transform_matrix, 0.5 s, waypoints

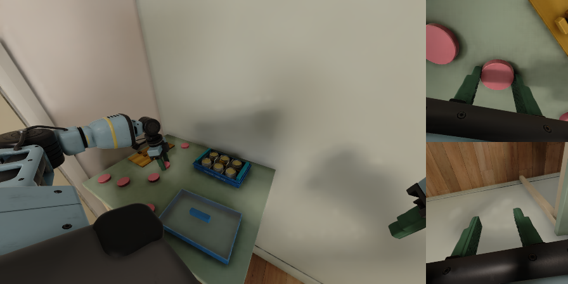R 496 -128 542, 14 4 -99, -24 97 0, 50. L 425 584 342, 10 -11 -99, 74 67 0, 47. Base. Head 41 32. Camera 181 59 802, 64 56 -53, 66 -75 0
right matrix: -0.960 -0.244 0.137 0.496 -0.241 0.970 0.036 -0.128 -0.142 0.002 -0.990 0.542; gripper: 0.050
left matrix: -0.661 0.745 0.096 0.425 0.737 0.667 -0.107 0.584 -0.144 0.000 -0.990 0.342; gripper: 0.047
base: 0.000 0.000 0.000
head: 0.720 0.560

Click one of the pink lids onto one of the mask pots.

right matrix: -0.960 -0.244 0.137 0.496 -0.241 0.970 0.036 -0.128 -0.141 0.002 -0.990 0.542
left matrix: -0.661 0.745 0.096 0.426 0.737 0.667 -0.107 0.582 -0.144 0.000 -0.990 0.372; gripper: 0.036
head: 0.721 0.560
